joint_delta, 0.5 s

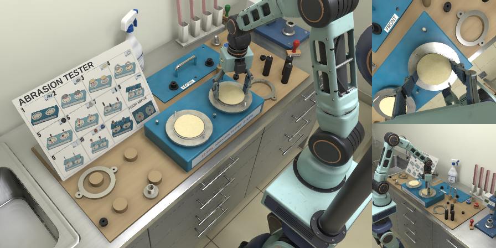R joints -4 19 -18 117 8 46 12, 434 -79 119, -1 0 -100, -50 -87 0, 99. Torso joints 426. Base. Camera -91 670 1002, 46 -46 -76, -70 -72 1

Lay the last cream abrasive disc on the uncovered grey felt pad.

R500500500500500500500513 B500500500
